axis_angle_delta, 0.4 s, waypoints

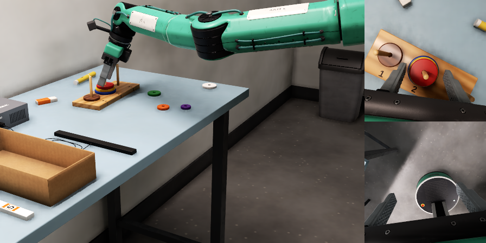R 575 58 316, 0 0 -100, 0 -100 0, 110. L 660 807 58, 15 35 -92, 92 -38 0, 68. Camera -890 984 510, 90 -25 -36, -26 -96 0

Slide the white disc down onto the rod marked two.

right position: 0.0 0.0 0.0; rotation: 0.71 -0.70 -0.01 0.1
left position: 0.3 -5.8 5.3; rotation: -0.33 -0.59 -0.73 0.1
